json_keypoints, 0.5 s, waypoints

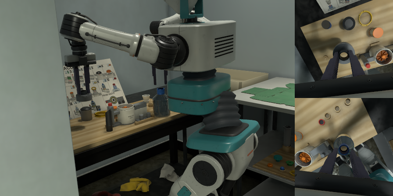R 309 -103 186, 0 0 -100, -79 -61 0, 40. L 518 204 189, 1 0 -100, -38 -93 -1, 30. Base. Camera -576 1148 512, 59 -76 -25, -80 -60 -6
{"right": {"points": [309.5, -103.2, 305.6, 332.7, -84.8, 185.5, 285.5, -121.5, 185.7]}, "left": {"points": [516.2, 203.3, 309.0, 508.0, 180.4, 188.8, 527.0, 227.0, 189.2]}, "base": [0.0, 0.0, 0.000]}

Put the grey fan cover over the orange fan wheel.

{"right": {"points": [309.3, -103.4, 306.1, 332.5, -84.9, 186.0, 285.4, -121.6, 186.1]}, "left": {"points": [413.9, 96.2, 322.5, 406.3, 77.0, 202.5, 421.6, 114.9, 202.4]}, "base": [-0.2, 0.0, 0.000]}
